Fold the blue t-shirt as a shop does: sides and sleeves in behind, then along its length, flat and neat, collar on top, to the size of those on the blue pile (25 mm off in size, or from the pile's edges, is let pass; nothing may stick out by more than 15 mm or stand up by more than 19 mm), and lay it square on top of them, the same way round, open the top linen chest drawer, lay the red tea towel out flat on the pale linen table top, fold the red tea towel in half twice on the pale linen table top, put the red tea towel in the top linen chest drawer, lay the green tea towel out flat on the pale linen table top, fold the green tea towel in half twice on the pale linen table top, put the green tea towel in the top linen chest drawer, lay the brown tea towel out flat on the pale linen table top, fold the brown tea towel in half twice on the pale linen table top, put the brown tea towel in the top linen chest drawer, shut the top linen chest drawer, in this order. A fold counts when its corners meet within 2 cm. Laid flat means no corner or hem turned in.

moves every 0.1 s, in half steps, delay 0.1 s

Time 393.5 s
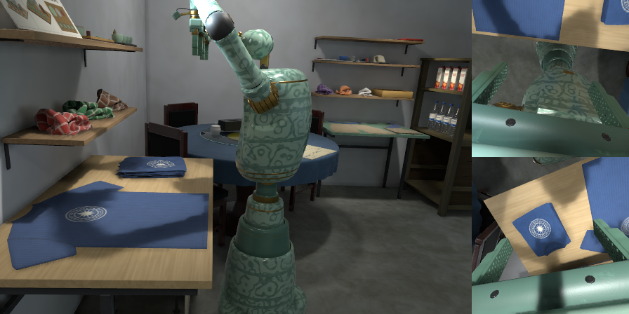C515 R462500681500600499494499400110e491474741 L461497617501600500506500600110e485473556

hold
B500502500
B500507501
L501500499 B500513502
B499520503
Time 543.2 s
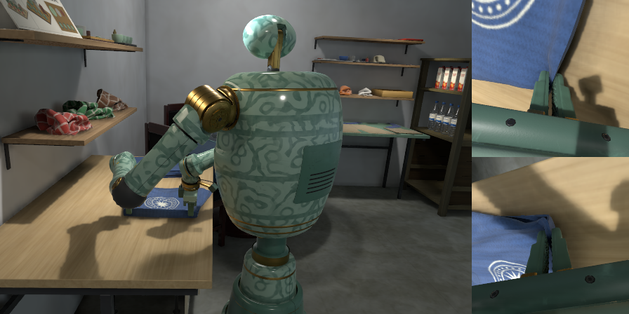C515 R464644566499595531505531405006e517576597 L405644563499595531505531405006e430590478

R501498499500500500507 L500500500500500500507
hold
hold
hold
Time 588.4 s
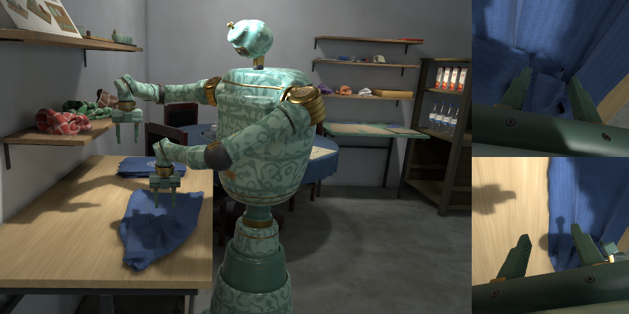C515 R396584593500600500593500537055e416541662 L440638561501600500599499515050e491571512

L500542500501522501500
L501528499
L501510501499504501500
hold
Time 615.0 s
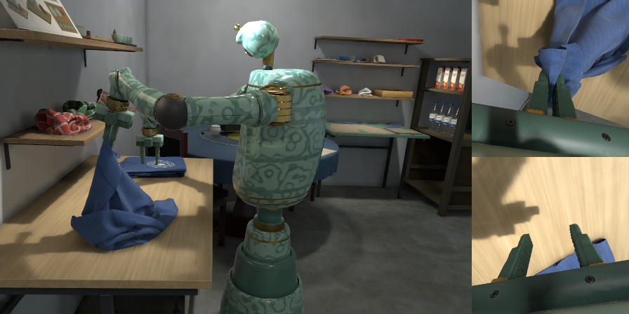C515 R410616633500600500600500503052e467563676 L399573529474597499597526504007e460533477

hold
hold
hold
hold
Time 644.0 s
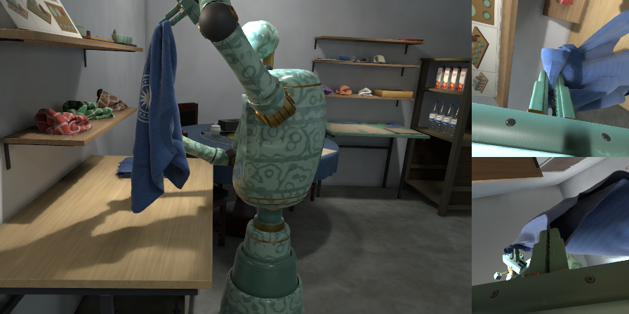C515 R425557577479456413522585452002e503605643 L440478537424564501564576504007e487478475

R497460564509504484500 L490496502
R497458564509504484500 L492496503503500500500
R497454564509506481500 L490496504
R499452562509506481500e490462592 L489498503
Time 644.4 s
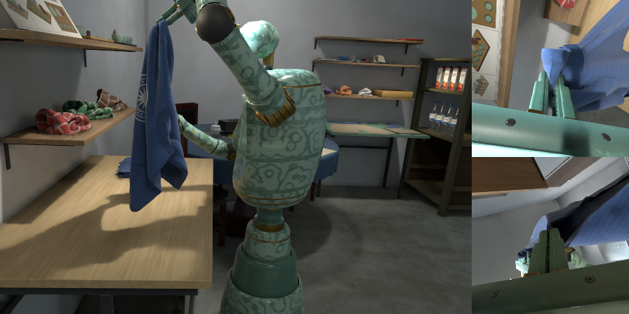C515 R424549591470466411532585457002e501601660 L438478538424565502565576505007e485479475

R499448559511506483500e487452595 L489498503501502501500
R499446559511506483500e487442592 L489498503
R499442557509504481500e488434588 L489496503
R497442555509504481500e488426585 L490496504503500500500
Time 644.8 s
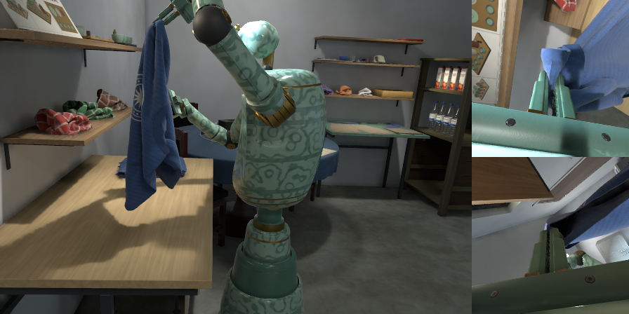C515 R423538603462478410541583462002e499589680 L435478539424564503564576505007e483480476

R499440554509506481500 L490498504
R498438551509506481500 L489498503503502500500
R498436545511504483500 L490496502
R497434544512504481500 L490496502
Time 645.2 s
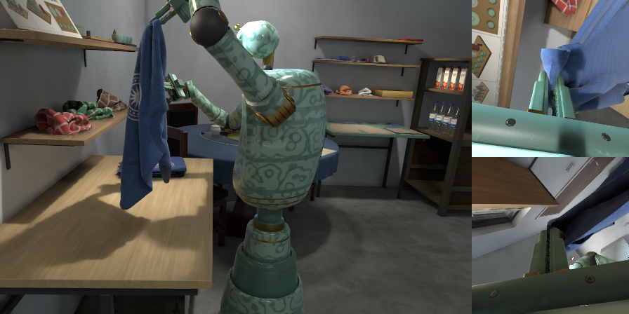C515 R422525614456490411551579467002e497571695 L432477540424565505565576506007e482481477

R497432544511506480500 L489498503501500501500
R497432541509506481500 L490498504
R498432537511506483500 L490498504503502500500
R498432534511506483500 L490498502
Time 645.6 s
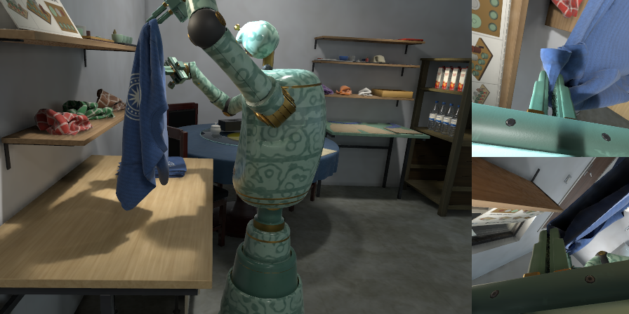C515 R421510623452504412560574470002e495552704 L430477541424565506565576506007e480482478

R498430531511506483500 L490498502
R499430527511506483500 L492496503501500501500
R499430524509506484500 L492496503
R499432521509504484500 L490496502501500501500
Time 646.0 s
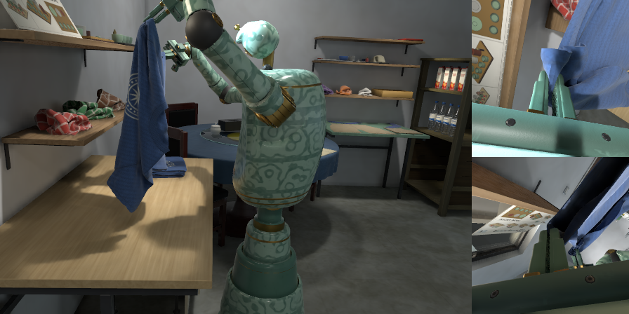C515 R421496629450517415568568473002e490539704 L428477541424564507565576507007e479483479

R499434518509504484500 L490498502503502500500
R499436516508506486500 L490498502
R499438513508506486500 L493498502501500501500
R500438511507504487500 L494498503501500501500
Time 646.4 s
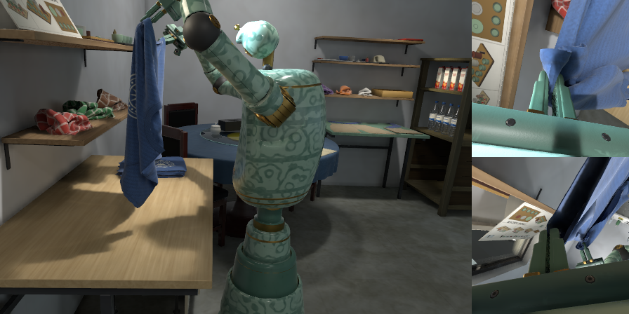C515 R420482633450528418575561475002e482527700 L425476542424564509565576508007e477484480

R500442508507504487500 L494498503
R499446504507506487500 L493498502
R500450503507506490500 L493498502501500501500
R500452503507504490500 L494498500
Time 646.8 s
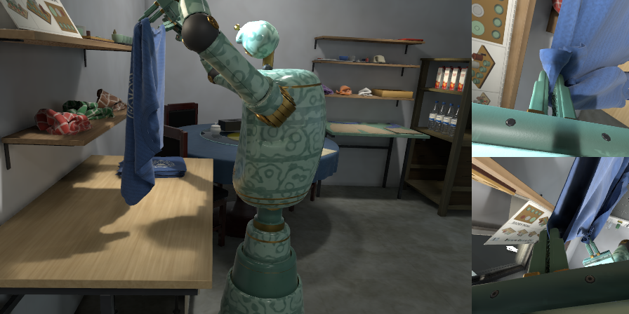C515 R420471634450537422579556476002e477514694 L424476542424564510565576508007e476484480

R500456503505504491500 L496496502
R500462500504504493500 L497496503501500499500
R500478500503502494500 L499498501
hold
